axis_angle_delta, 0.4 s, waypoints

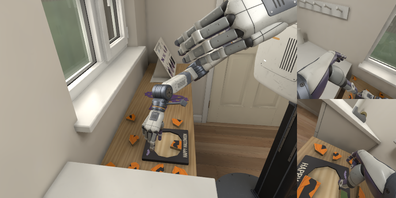R 535 -67 792, 5 13 -99, 55 82 14, 45, tips 15 5 124, 15 88 125, 7 43 74, -10 40 66, -21 39 59. L 473 170 1268, 38 -66 -65, -89 -44 -8, 96, tips 15 12 123, 21 -106 124, 4 -106 125, -13 -107 122, -28 -104 102. Base. Camera 627 504 1355, -11 -85 -51, -99 15 -5

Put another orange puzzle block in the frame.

right position: 15.4 3.8 -0.3; rotation: -0.62 -0.65 -0.44 25.8; gripper: 4.6; thumb: 0.0 -0.1 0.0; index: 0.0 0.0 0.0; middle: 0.0 0.0 0.0; ring: 0.0 0.0 0.0; little: 0.0 0.0 0.0
left position: 0.0 0.0 0.0
base: 0.0 0.0 0.0
